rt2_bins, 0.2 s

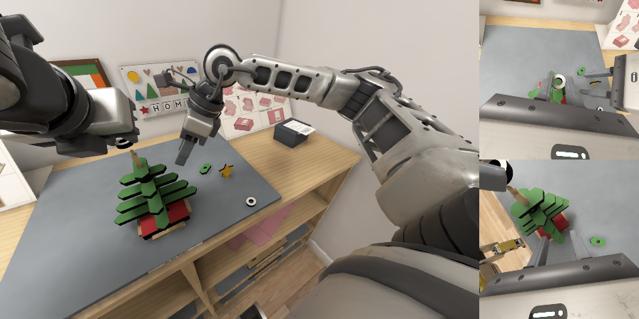R 441 -85 175, 19 47 -86, 92 -39 -1, 42. L 435 11 252, 69 -18 -70, -25 -97 0, 25. Base. Head -31 39. Camera 113 -45 404, 66 -40 -63, -52 -86 0

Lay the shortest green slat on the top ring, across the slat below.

0 136 120 118 128 128 157 157 124 124 119 128 128 128 255 128 128 128 128 128
